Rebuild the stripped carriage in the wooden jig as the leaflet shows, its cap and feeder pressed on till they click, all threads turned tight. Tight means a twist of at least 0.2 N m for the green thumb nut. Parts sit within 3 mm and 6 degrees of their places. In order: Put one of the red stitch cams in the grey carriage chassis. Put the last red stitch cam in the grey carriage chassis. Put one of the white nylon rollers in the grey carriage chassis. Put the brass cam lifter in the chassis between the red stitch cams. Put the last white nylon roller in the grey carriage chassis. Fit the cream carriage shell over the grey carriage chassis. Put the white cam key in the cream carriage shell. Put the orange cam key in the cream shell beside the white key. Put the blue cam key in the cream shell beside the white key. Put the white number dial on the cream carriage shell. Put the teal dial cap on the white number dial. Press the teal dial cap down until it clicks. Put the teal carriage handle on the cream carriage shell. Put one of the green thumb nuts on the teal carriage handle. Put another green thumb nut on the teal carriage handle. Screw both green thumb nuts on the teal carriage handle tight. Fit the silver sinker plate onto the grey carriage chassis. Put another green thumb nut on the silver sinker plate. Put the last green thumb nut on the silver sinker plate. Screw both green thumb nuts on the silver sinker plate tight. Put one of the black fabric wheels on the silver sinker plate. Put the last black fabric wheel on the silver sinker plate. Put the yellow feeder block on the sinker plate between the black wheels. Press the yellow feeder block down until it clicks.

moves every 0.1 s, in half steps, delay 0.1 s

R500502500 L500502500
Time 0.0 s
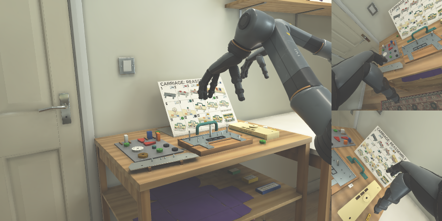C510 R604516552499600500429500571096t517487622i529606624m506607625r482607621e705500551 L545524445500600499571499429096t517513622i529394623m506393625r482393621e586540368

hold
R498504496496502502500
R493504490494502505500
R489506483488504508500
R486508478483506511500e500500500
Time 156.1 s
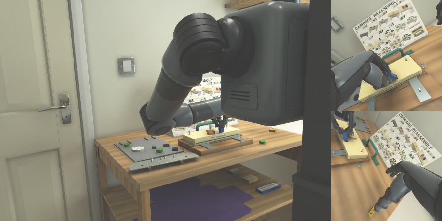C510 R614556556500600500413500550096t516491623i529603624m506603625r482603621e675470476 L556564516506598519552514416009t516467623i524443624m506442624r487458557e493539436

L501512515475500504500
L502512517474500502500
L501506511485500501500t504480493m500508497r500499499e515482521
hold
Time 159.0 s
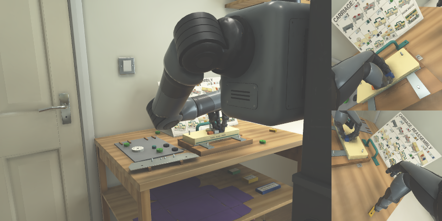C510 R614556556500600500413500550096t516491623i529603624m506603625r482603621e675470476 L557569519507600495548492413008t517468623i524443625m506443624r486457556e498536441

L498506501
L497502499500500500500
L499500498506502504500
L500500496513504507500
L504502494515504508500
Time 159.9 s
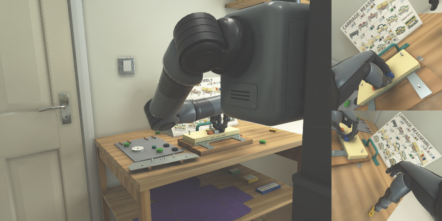C510 R614556556500600500413500550096t516491623i529603624m506603625r482603621e675470476 L557569518501600507545506411008t517467623i524442625m506442624r486457556e496536439

L500508500
L500508500
L500508500
hold
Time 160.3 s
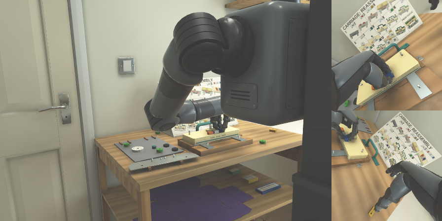C510 R614556556500600500413500550096t516491623i529603624m506603625r482603621e675470476 L557569518500600507545506411008t517467623i524442625m506442624r486457556e496537439

hold
L500504500
L498498501499500498500
L496498502498498487500e489500496
L494500501495496478500
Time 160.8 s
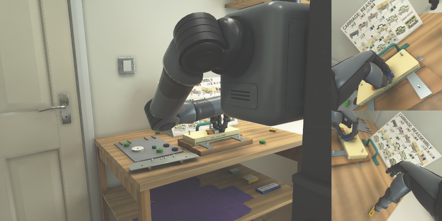C510 R614556556500600500413500550096t516491623i529603624m506603625r482603621e675470476 L557569519500600507546506411008t517467623i524442625m506442624r486457556e496537439

L494502501496496484500
L497504499t501480493i499512496
L500506500
L500508500
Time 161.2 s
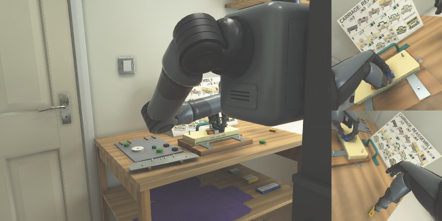C510 R614556556500600500413500550096t516491623i529603624m506603625r482603621e675470476 L556569519511599505548499412008t517467623i524443625m506442624r486457556e494538437

L500510500
L499512498
hold
hold
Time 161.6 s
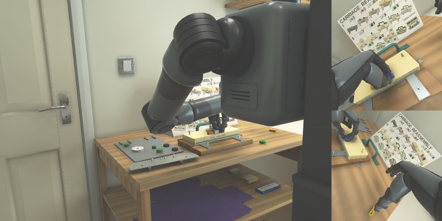C510 R614556556500600500413500550096t516491623i529603624m506603625r482603621e675470476 L557569519510599506548500412008t516467623i524443625m506442624r486457556e494538437

L498506501
L498500501
L501500502495498507500
L504500503491498513500
